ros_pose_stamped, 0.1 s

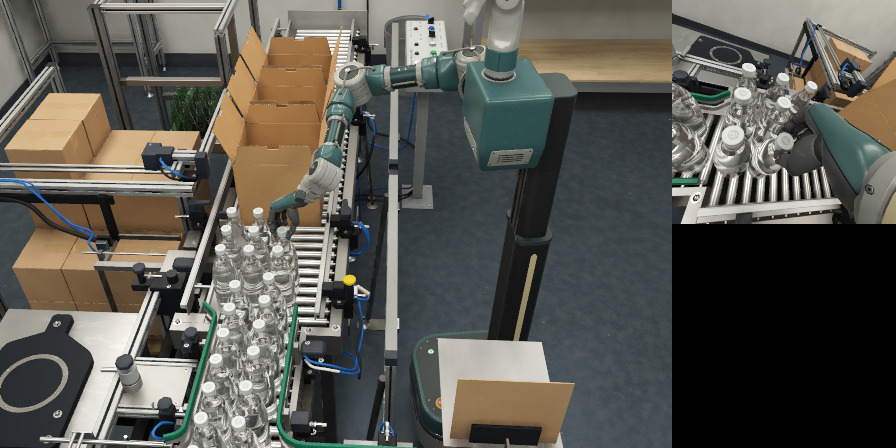R 603 26 225, 11 22 -97, 88 -48 -1, 18, tips 15 33 123, 21 65 125, 4 65 125, -12 61 121, -28 63 109. Base. Camera 522 1422 1436, -3 -76 -65, -100 7 -3
pose: {position: {x: 0.6031, y: 0.0259, z: 0.2247}, orientation: {x: -0.852, y: -0.508, z: -0.107, w: 0.067}}
gripper: {position: 0.0175}
thumb: {thumb_x: 0.0147, thumb_y: 0.0326, thumb_z: 0.1228}
index: {index_x: 0.0211, index_y: 0.0655, index_z: 0.1249}
middle: {middle_x: 0.0042, middle_y: 0.0647, middle_z: 0.1249}
ring: {ring_x: -0.0124, ring_y: 0.0613, ring_z: 0.1213}
little: {little_x: -0.0279, little_y: 0.0631, little_z: 0.1094}
base: {forward: 0.0000, left: 0.0000, turn_left: 0.000}

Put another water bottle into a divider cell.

pose: {position: {x: 0.6031, y: 0.0265, z: 0.2292}, orientation: {x: -0.852, y: -0.508, z: -0.107, w: 0.068}}
gripper: {position: 0.0028}
thumb: {thumb_x: 0.0173, thumb_y: 0.0523, thumb_z: 0.1155}
index: {index_x: 0.0202, index_y: 0.0521, index_z: 0.1203}
middle: {middle_x: 0.0047, middle_y: 0.0568, middle_z: 0.1221}
ring: {ring_x: -0.0124, ring_y: 0.0612, ring_z: 0.1213}
little: {little_x: -0.0279, little_y: 0.0630, little_z: 0.1095}
base: {forward: -0.0001, left: 0.0003, turn_left: 0.001}
